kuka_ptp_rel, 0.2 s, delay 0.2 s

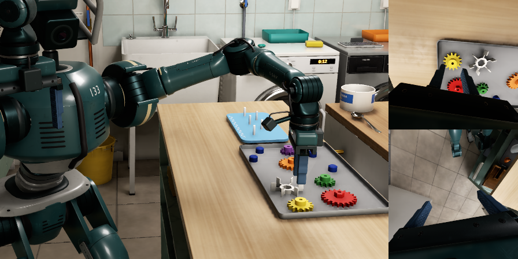R joints 157 45 -121 103 -44 102 -131, 350 -226 294, 0 0 -100, 0 100 0, 110. L joints 121 49 -124 78 -69 85 -111, 524 359 90, 0 0 -100, -72 69 0, 38. Torso joints 264. Base. Camera 1223 -627 603, -70 64 -32, 68 74 0

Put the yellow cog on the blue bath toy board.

R: PTP_REL {A1 -0.04, A2 -0.09, A3 0.01, A4 -0.10, A5 0.02, A6 0.02, A7 -0.02}
L: PTP_REL {A1 -0.39, A2 0.03, A3 -0.12, A4 -0.08, A5 -0.17, A6 -0.47, A7 0.35}
